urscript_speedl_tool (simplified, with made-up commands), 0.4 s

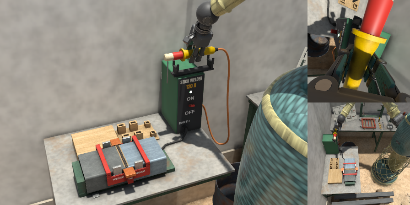R 159 661 1373, -15 91 38, -32 -41 85, 31. Base. Camera 1049, -1 55 84, 100 1 0

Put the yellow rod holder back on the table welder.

speedl(in_tool([-0.036, 0.002, 0.093, 0.00, 0.00, 0.00]), a=5)
rq_move(255)
set_base([0.000, 0.000, 0.000])
